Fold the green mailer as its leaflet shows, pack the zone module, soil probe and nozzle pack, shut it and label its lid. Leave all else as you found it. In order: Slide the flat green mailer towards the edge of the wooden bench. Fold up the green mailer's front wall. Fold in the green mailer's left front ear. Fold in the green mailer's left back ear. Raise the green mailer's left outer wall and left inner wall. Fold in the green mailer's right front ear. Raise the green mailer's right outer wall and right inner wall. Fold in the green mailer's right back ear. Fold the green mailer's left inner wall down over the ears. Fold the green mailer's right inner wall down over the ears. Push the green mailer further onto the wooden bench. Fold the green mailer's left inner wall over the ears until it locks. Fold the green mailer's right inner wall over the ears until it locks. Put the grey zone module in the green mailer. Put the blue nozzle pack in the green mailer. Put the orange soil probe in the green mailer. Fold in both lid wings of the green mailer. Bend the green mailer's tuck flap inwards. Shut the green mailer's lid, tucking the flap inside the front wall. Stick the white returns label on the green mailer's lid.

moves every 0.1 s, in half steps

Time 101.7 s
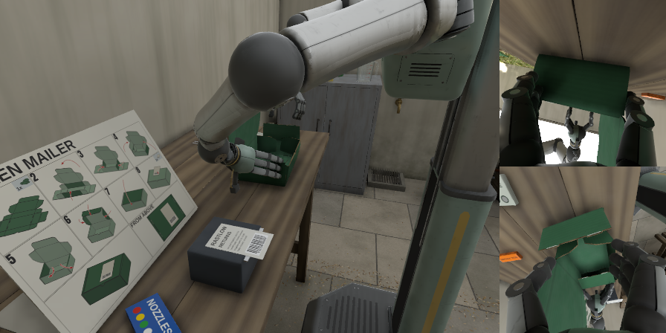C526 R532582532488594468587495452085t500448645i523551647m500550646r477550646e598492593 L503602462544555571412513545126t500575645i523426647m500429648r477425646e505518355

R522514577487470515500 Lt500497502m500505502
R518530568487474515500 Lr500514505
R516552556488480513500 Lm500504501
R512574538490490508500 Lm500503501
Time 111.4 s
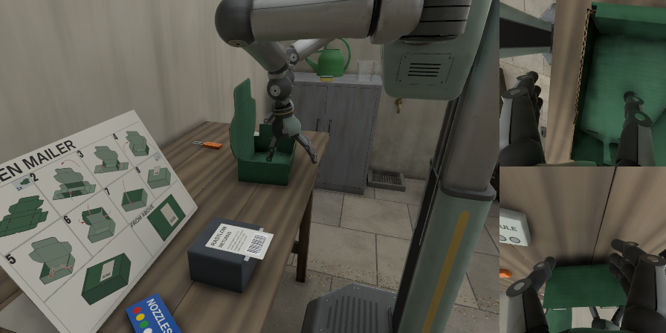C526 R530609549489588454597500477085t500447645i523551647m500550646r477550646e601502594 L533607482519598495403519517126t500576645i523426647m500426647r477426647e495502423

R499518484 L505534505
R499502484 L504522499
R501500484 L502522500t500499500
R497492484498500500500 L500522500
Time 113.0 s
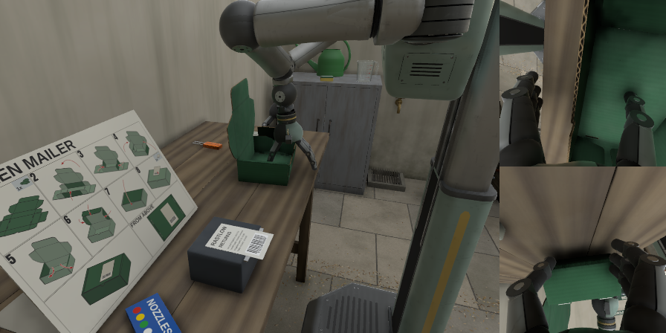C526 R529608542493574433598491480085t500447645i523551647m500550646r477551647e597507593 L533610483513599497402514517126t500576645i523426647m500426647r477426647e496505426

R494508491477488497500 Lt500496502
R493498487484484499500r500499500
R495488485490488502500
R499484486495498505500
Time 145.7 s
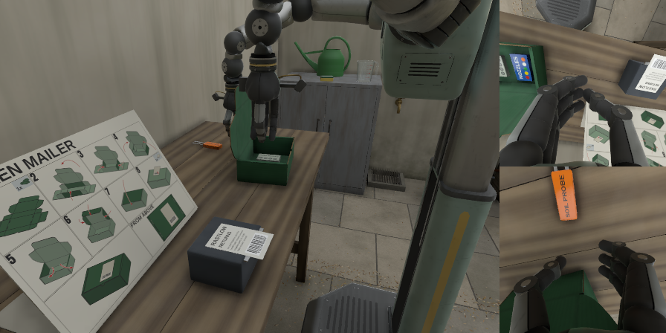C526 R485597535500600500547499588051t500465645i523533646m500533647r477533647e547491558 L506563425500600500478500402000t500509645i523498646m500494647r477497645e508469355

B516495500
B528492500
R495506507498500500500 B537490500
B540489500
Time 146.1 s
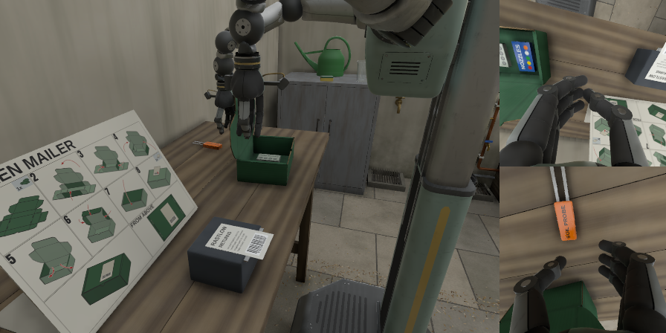C526 R474597543500600500547500588051t500465645i523533646m500533647r477533647e538492564 L495563433500600500478500402000t500509645i523498646m500494647r477497645e499469362

B538489500
B530491500
B518495500
hold
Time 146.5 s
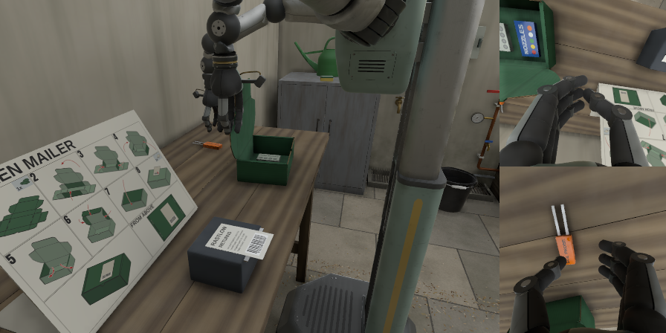C526 R463598550500600500547500588051t500465645i523533646m500533647r477533647e527491574 L485564441500600500478500402000t500509645i523498646m500494647r477497646e488469370

hold
hold
hold
R495506505
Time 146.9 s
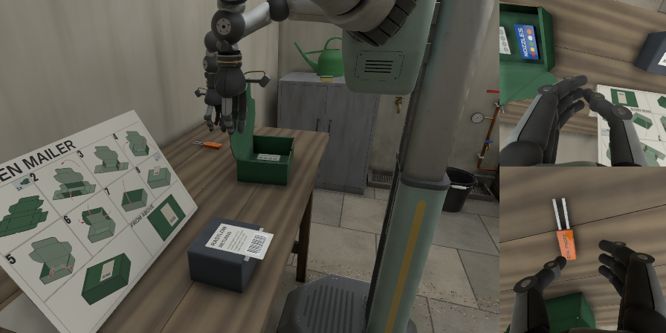C526 R465597549500600500546500589051t500465645i523533646m500533647r477533647e527491573 L487563439500600500478500402000t500509645i523498646m500494647r477497646e488469369

hold
hold
hold
hold
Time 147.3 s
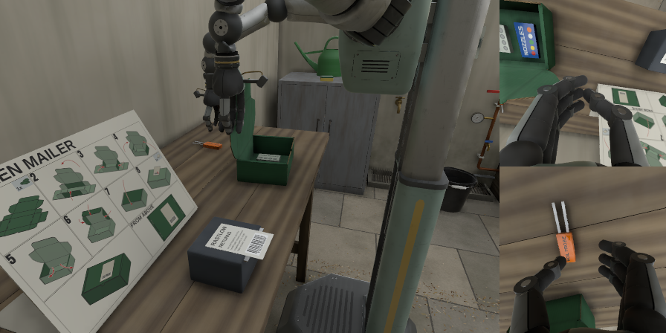C526 R464597549500600500547500589051t500465645i523533646m500533647r477533647e527491573 L486563440500600500478500402000t500509645i523498646m500494647r477497646e488469370

hold
R498514482
R496530464
R495534456
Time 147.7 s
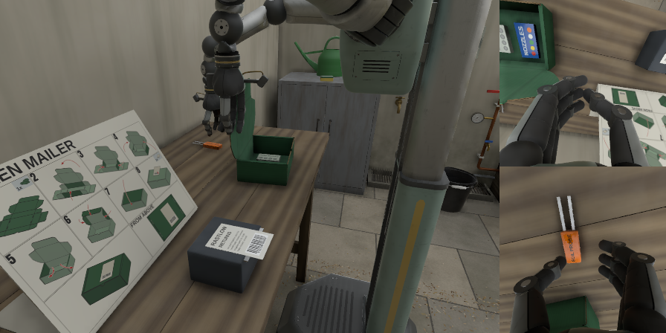C526 R464600546500600500547500588051t500465645i523533646m500533647r477533647e525493571 L486563440500600500478500402000t500509645i523498646m500494647r477497645e488469370

R495530456
R499516474
R503504493
hold
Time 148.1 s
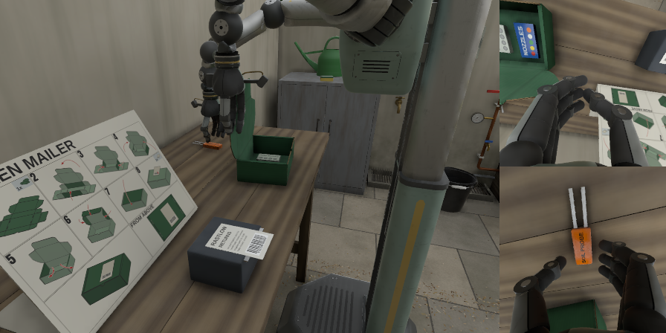C526 R463605539500600500547500588051t500465645i523533646m500533647r477533647e523497567 L486564439500600500478500402000t500509645i523498646m500494647r477497646e488469370

hold
hold
hold
R500510500
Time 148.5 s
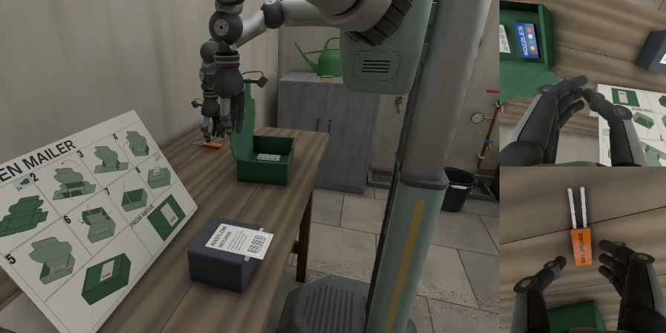C526 R463605540500600500547500589051t500465645i523533646m500533647r477533647e523497567 L486563440500600500478500402000t500509645i523498646m500494647r477497646e488469370

R498524502
R500530502
R502528500
R502524502
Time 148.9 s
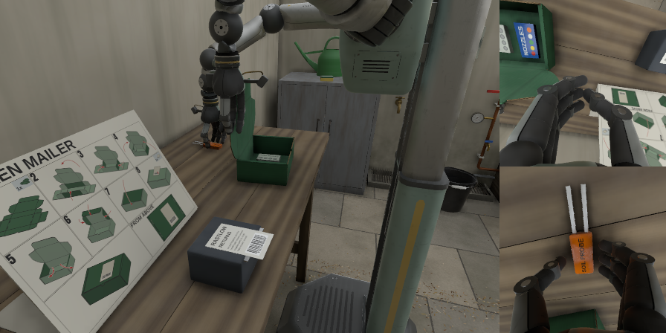C526 R462612540500600500546500589051t500465645i523533646m500533647r477533647e522501565 L486563440500600500478500402000t500509645i523498646m500494647r477497646e488469370

R502520502
R504512501
hold
hold
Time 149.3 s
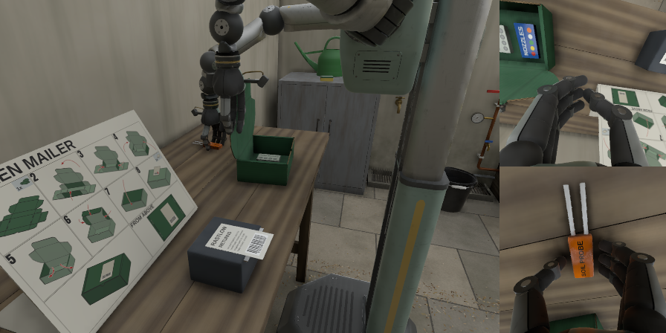C526 R462613540500600500547500589051t500465645i523533646m500533646r477533646e522502564 L486563440500600500478500402000t500509645i523498646m500494647r477497646e488469370

hold
Rt500503500i500497500m500497500r500497500
Rt500505500i500495500m500495500r500495500
hold
Rt500505500i500495500m500495500r500495500
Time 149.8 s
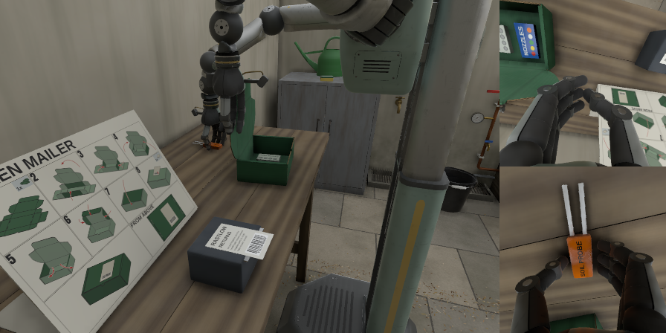C526 R462613540500600501547499588045t500468645i523530646m500531646r477530646e522502564 L486563440500600500478500402000t500509645i523498646m500494647r477497646e488469370

Rt500505500i500495500m500495500r500495500
Rt500505500i500495500m500495500
Rt500505500i500495500m500495500r500495500
Rt500505500i500495500m500495500
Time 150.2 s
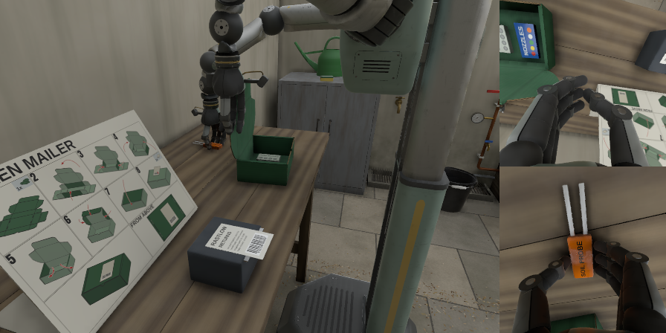C526 R462613540500600501547500588036t500473645i523525646m500527646r477526646e521502564 L486563440500600500478500402000t500509645i523498646m500494647r477497645e488469370

Rt500505500i500495500m500495500r500496500
Rt500502500i500495500m500495500r500496500
R504504499t500500499i500501500m500495500r500495500
Rt500504499i500499500m500499500r500499500
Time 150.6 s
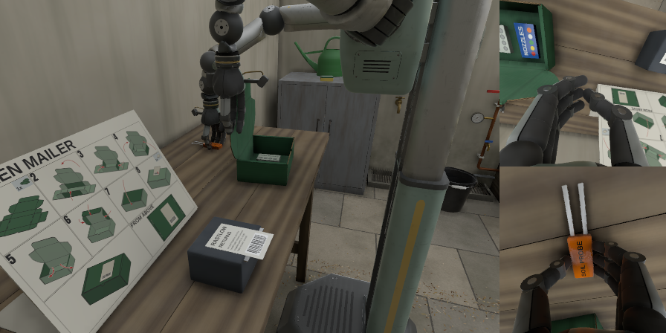C526 R462613540500600500547500588032t500474645i523522647m500523647r477524647e522502564 L486563440500600500478500402000t500509645i523498646m500494647r477497646e488469370

Rt500509497i500497499m500498499r500498499
Rt500512497i500495499m500497499r500497499
R503498497
R504486499m500496499r500496499
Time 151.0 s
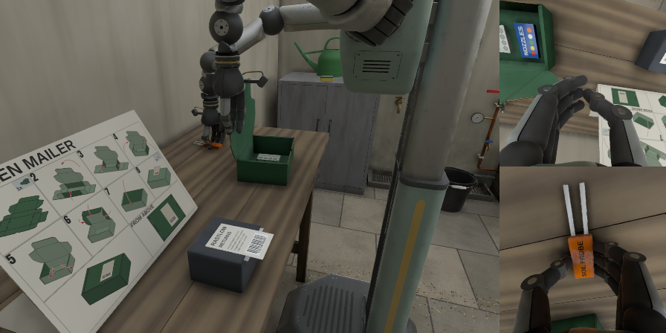C526 R462613540500600500546500589030t500476645i523523647m500523646r477524646e522502564 L486564440500600500478500402000t500509645i523498646m500494647r477497646e488469370

R502472502m500495499
R502462502
R504454499
R502448500
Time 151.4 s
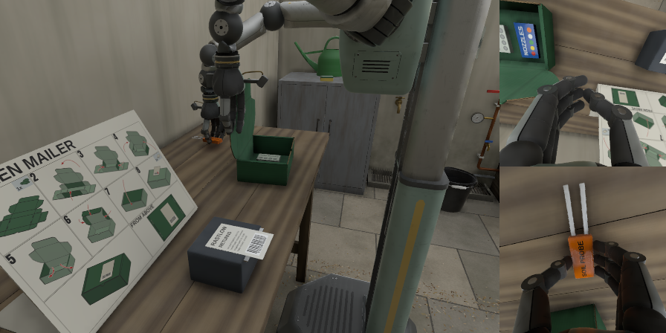C526 R462606540500600500547500589030t500476645i523523647m500523647r477524646e523497566 L486563440500600500478500402000t500509645i523498646m500494647r477497646e488469370

R504460499
R502482502
hold
R502498502
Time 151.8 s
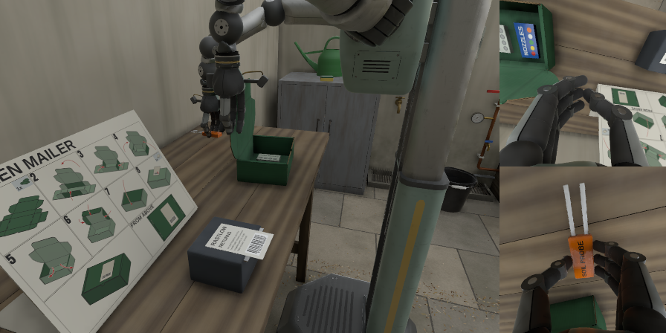C526 R462601540500600500547500588030t500476645i523523647m500523647r477524646e523494567 L486563440500600500478500402000t500509645i523498646m500494647r477497646e488469370

hold
R501484496500508500500
R498458488500522500500
R496442480500534500500
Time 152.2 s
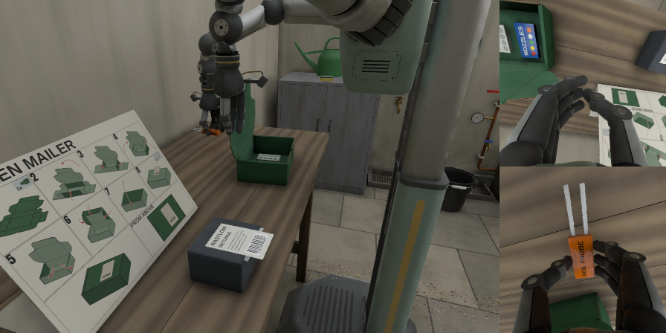C526 R462597539500600500553500585030t500476645i523523647m500523647r477524646e523493567 L486563440500600500478500402000t500509645i523498646m500494647r477497646e488469370

R497438478500538500500
R495436478500538500500
R495436478500536498500e493464479
R495438478500536498500e495456477
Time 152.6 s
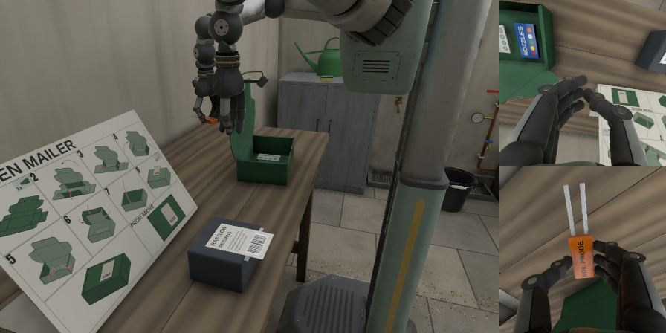C526 R460583534500600500575500566030t500476645i523523647m500523647r477524646e523486565 L486564440500600500478500402000t500509645i523498646m500494647r477497645e488469370

R495438478500538500500e494454473
R496440480500538500500e497456474
R496438480500536500500e498456472
R496438480500536498500e500454469
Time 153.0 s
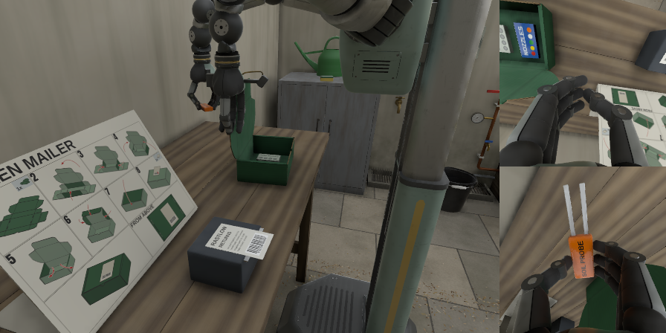C526 R458572530500600500589500545030t500476645i523523647m500523647r477524646e523476560 L486563440500600500478500402000t500509645i523498646m500494647r477497645e488469370

R495438478500536498500e501454467
R495438478500538500500e501458467
R498440480500536500500e503460467
R496438482500536500500t500508498i500494498e503462467
